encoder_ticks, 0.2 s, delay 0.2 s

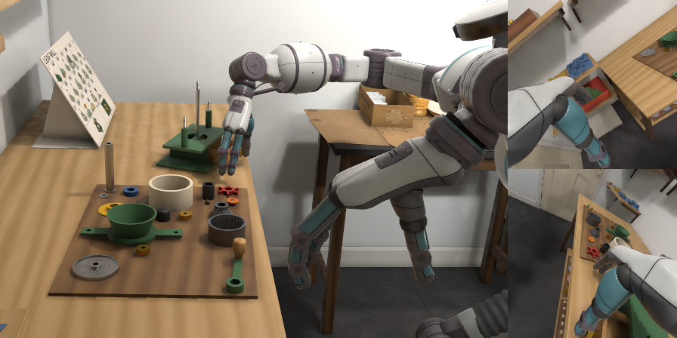R joints 101 76 -65 104 111 -67 -48, 670 -384 41, 0 -1 -100, 34 94 -1, 119, tips 22 -14 152, 30 130 153, 6 131 155. L joints 37 75 43 112 81 -100 12, 546 602 289, 0 0 -100, -100 0 0, 119, tips 21 13 152, 30 -130 154, 6 -130 154. Torso joints 285. Base. Camera 714 1248 665, -5 -93 -37, -100 4 5
3202,2909,1314,3233,3309,1290,1502,119,22,-14,152,30,130,153,6,131,155,2464,2906,2537,3326,2972,914,2187,119,21,13,152,30,-130,154,6,-130,154,285,0,0,2048

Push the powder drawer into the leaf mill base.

3212,2862,1326,3154,3305,1255,1473,119,21,-14,152,30,129,154,6,130,155,2464,2905,2538,3326,2972,913,2187,119,21,13,152,30,-130,154,6,-130,154,285,0,0,2048
